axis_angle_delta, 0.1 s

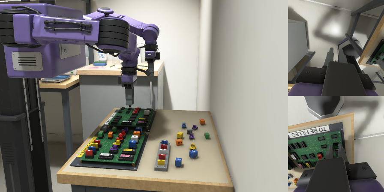R 340 95 52, 0 -1 -100, 0 100 -1, 18. L 402 365 128, 1 0 -100, 0 -100 0, 19. Base. Camera 560 -996 357, -14 96 -24, 99 14 -1

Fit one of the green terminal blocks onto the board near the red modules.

right position: 0.0 0.0 -0.5; rotation: 0.73 -0.35 -0.59 0.2; gripper: 0.0
left position: 0.0 0.0 0.0
base: 0.0 0.0 0.0
